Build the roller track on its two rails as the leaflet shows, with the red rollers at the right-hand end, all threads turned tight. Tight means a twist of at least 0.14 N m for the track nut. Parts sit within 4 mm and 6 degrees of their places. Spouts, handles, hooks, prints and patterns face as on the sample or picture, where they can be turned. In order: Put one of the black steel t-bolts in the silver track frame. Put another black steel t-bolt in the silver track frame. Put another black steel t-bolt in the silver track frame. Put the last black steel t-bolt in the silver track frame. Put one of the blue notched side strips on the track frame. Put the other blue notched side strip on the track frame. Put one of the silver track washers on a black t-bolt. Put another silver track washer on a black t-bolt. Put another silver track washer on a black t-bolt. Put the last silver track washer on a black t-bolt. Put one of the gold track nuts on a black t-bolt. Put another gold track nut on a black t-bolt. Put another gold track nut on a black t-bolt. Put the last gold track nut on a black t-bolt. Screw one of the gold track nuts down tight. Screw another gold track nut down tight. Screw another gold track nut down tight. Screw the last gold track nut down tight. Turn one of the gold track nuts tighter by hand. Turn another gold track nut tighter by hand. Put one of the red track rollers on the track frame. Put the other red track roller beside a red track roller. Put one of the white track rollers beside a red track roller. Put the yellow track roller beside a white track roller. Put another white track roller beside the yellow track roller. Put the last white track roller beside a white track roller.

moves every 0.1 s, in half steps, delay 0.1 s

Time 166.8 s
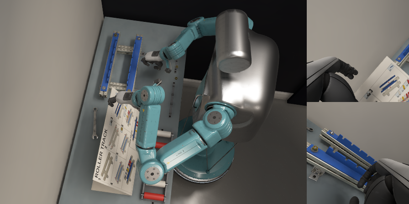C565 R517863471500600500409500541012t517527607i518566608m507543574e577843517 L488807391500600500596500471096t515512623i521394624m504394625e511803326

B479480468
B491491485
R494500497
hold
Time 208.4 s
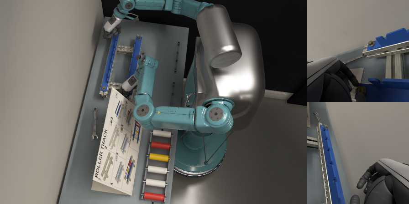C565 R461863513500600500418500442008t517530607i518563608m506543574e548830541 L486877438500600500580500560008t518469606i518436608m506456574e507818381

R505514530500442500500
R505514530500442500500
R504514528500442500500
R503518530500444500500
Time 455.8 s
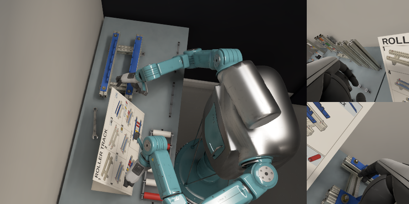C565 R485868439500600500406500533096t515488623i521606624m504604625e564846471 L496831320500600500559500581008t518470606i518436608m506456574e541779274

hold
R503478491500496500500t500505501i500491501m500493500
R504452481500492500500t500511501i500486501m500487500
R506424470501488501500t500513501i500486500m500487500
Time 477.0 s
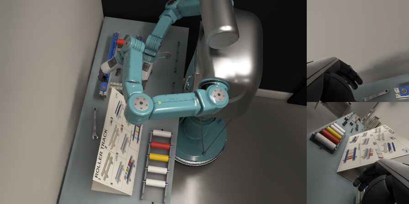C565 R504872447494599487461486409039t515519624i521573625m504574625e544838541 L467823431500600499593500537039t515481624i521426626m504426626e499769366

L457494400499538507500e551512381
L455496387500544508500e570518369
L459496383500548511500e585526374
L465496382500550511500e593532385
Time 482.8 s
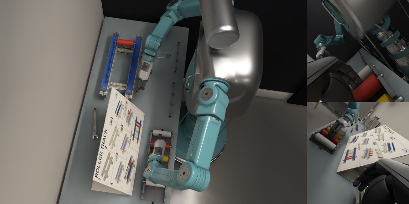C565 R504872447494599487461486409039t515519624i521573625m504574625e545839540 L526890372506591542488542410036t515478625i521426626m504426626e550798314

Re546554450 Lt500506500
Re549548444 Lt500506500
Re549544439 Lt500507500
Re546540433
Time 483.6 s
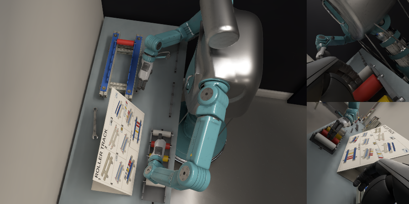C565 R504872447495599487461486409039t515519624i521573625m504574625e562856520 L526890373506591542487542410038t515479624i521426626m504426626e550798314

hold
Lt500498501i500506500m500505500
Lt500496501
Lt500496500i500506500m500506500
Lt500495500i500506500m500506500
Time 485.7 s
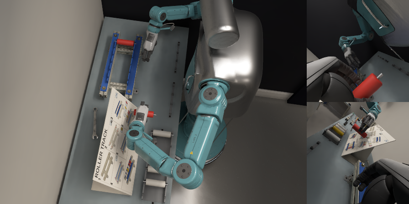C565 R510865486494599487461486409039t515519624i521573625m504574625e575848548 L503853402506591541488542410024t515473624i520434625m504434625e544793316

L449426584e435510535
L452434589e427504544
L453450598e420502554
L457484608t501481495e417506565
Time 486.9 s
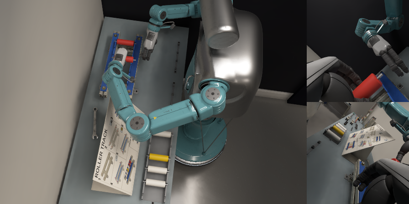C565 R510865487495599487461486409039t515519624i521573625m504574625e576847550 L479844467506591542488542410024t515473624i520434625m504434625e500801362

L494566604e497544606
L495566599e505546606
L497562585500498500500e513542594
L498554558e518536569
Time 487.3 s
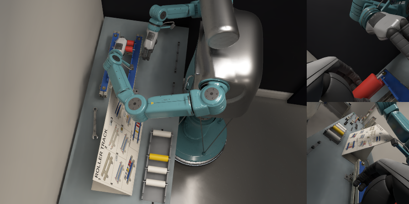C565 R510865487495599487461486409039t515519624i521573625m504574625e576847550 L477858492506591542488542410024t515473624i520434625m504434625e498809385

L498540531e514526541
L500522511e508514515
Le501504501
hold
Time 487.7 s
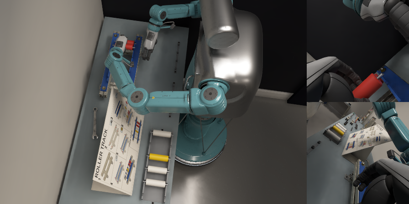C565 R510865487495599487461486409039t515519624i521573625m504574625e576847550 L477864499505591542489542410024t515473624i520434625m504434625e501815396

hold
hold
hold
R501500499
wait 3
L499512499500500503500
L499524499
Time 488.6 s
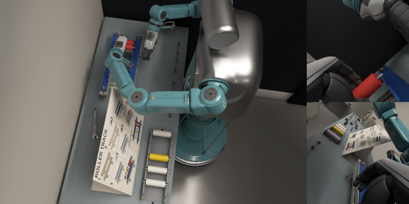C565 R510865487494599487461486409039t515519624i521573625m504574625e576847550 L477865499505591542489542410024t515473624i520434625m504434625e500815396

L500526500
L500520500
L500518500
L500516500t500481494
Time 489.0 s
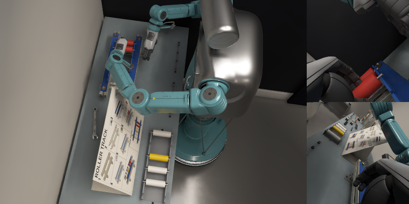C565 R510865487494599487461486409039t515519624i521573625m504574625e576847550 L476870499504591542489542410024t515473624i520434625m504434625e502818397

hold
hold
hold
L500500500
Re502508486
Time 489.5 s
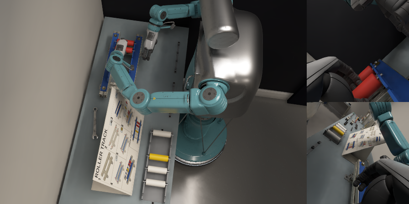C565 R510865487494599487461486409039t515519624i521573625m504574625e576847550 L476872499504591542489542410024t514473624i520434625m504433625e503819398

Re507526460
Re508536442
Re505538433
Re503534429
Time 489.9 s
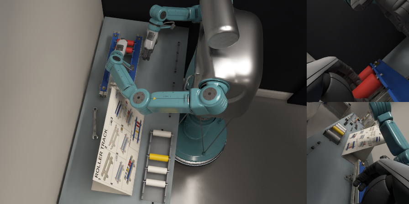C565 R510865487494599487461486409039t515519624i521573625m504574625e577851543 L476872499504591542489542410024t514473624i520434625m504433625e503819398

Re500530426
Re498524432
hold
hold
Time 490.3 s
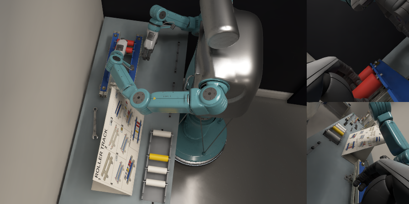C565 R510865487494599487461486409039t515519624i521573625m504574625e578858528 L476872499504591542489542410024t514473624i520434625m504433625e503819398

Lt502483495i500511497
Lt501492498i500505499m500503499
Lt499500500i500499500m500499500
Lt500501500
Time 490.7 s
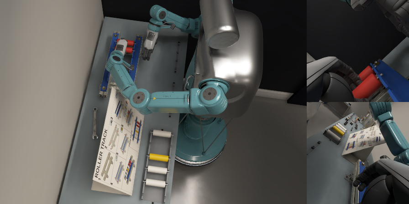C565 R510865487495599487461486409039t515519624i521573625m504574625e578858527 L476872499504591542489542410024t514473624i521434625m504433625e503819398

Lt500501500i500498500m500498500
Lt500502500i500498500m500498500
Lt500503500i500497500m500497500
Lt500505500i500495500m500495500
Lt501504500
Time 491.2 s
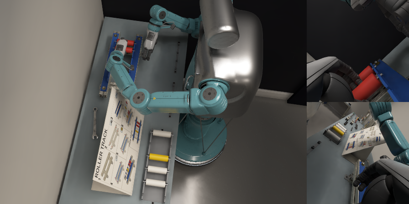C565 R510865487495599487461486409039t515519624i521573625m504574625e577858527 L476872499504591542489542410032t514477624i521430625m504429625e503819398

hold
hold
L501498499
L500494497
L498486493
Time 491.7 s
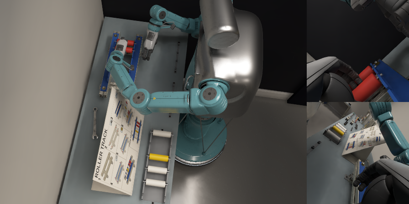C565 R510865487495599487461486409039t515519624i521573625m504574625e577858527 L477872498504591542489542410038t515480624i521426625m504426625e503819398

L498480490
L499472486
L499464483
L508466486e486472471
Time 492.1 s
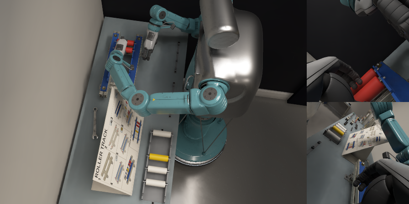C565 R510865487495599487461486409039t515519624i521573625m504574625e578858527 L476867496504591542489542410039t515480624i521426625m504426625e501817394

L525474491e488472472
L544476491e488468469
L555470491e486460468
L555472491e486456474
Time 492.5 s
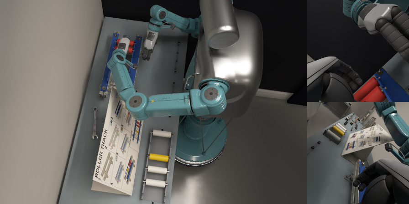C565 R510865487495599487461486409039t515519624i521573625m504574625e578858527 L481861494504591542489542410039t515480624i521426625m504426625e499811388

L545478493e488462483
L528488496e494474492
hold
L503498500
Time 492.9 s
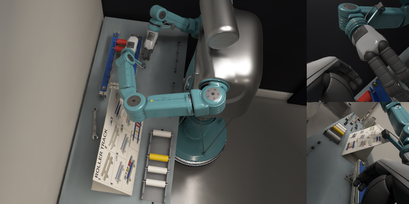C565 R510865487495599487461486409039t515519624i521573625m504574625e577858527 L491856493504591542489542410039t515480624i521426625m504426625e496802384

hold
hold
B499504502
B497512507
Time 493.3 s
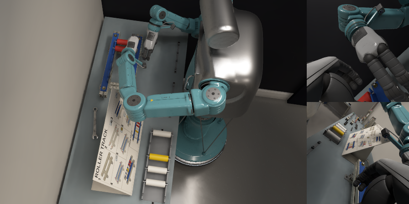C565 R510865487495599487461486409039t515519624i521573625m504574625e578858527 L491856493504591542489542410039t515480624i521426625m504426625e496802384

B493523513
B490534519
B487543524
B485551529
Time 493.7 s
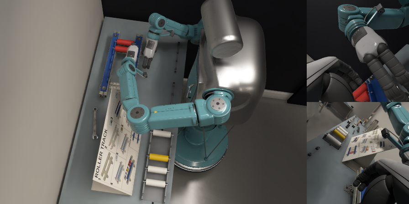C565 R510865471495599487465486407039t515519624i521573625m504574625e576858516 L491856476502591542493542409039t515480624i521426625m504426625e500802371

B483556532
B482559534
B481560534
B482559533
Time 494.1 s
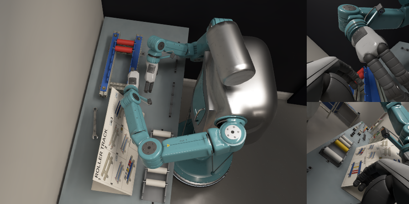C565 R513865436497599486474486404039t515519624i521573625m504574625e574858489 L493856439498591542502542409039t515480624i521426625m504426625e512802337

B483556532
B484550529
B487543525
B490534520
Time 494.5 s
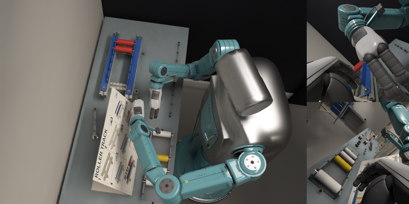C565 R518865403498599486484486402039t515519624i521573625m504574625e574858461 L499856404494591542511542410039t515480624i521426625m504426625e528802303

B493524514
B496513507
hold
hold
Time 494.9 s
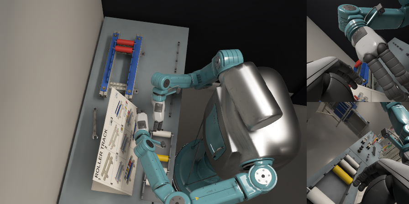C565 R522864391498599486487486402039t515519624i521573625m504574625e575858449 L502856391492591542514542410039t515480624i521426625m504426625e537802289

hold
hold
hold
hold
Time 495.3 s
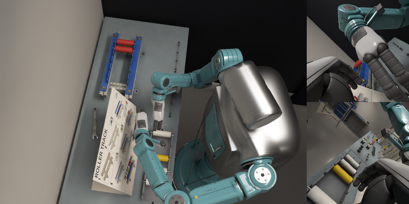C565 R521865392498599486487486402039t515519624i521573625m504574625e575858449 L501856392492591541514542410039t515480624i521426625m504426625e536802289

hold
R507518496
R512536490
R517552488
R518558487
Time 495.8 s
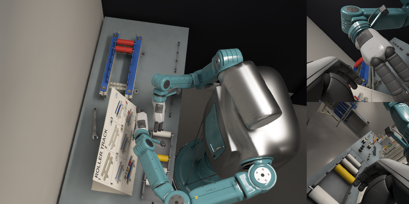C565 R523868391498599486487486402039t515519624i521573625m504574625e578859449 L501856392492591541514542410039t515480624i521426625m504426625e536802289

R518550487
R514536491
R507520496
R501508499
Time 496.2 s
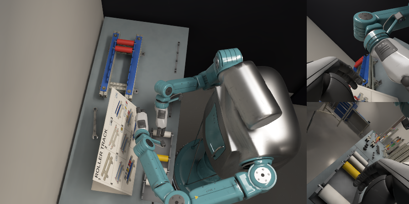C565 R526879388498599486487486402039t515519624i521573625m504574625e585859449 L501856392492591541514542410039t515480624i521426625m504426625e536802289

hold
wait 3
R499498501
hold
hold
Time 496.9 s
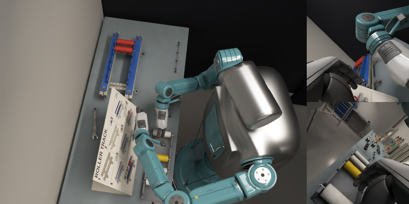C565 R526879388498599486487486402039t515519624i521573625m504574625e586859449 L501856392492591541514542410039t515480624i521426625m504426625e536802289

hold
R506518500e515502495
R511534500e527502495
R511538500
